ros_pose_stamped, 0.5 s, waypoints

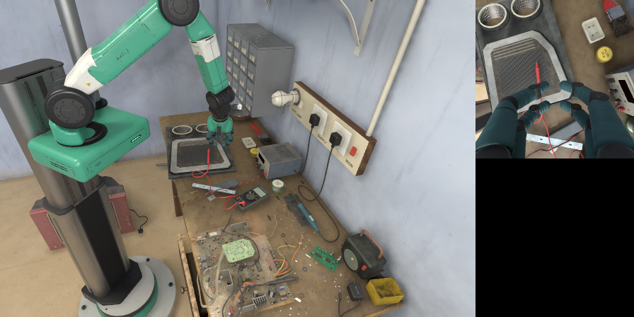R 313 394 142, -17 33 -93, 91 41 -3, 16, tips 18 -16 147, 18 16 147, -18 16 147, -18 -15 147. Camera 765 -450 779, -32 73 -61, 90 43 5
pose: {position: {x: 0.3127, y: 0.3941, z: 0.1421}, orientation: {x: -0.537, y: -0.822, z: -0.093, w: 0.166}}
gripper: {position: 0.0156}
thumb: {thumb_x: 0.0184, thumb_y: -0.0157, thumb_z: 0.1466}
index: {index_x: 0.0184, index_y: 0.0159, index_z: 0.1468}
middle: {middle_x: -0.0184, middle_y: 0.0161, middle_z: 0.1465}
ring: {ring_x: -0.0184, ring_y: -0.0154, ring_z: 0.1466}

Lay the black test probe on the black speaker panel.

pose: {position: {x: 0.4952, y: 0.3285, z: 0.1758}, orientation: {x: -0.723, y: -0.675, z: -0.103, w: 0.104}}
thumb: {thumb_x: 0.0184, thumb_y: -0.0164, thumb_z: 0.1466}
index: {index_x: 0.0184, index_y: 0.0160, index_z: 0.1468}
middle: {middle_x: -0.0184, middle_y: 0.0155, middle_z: 0.1467}
ring: {ring_x: -0.0184, ring_y: -0.0156, ring_z: 0.1467}
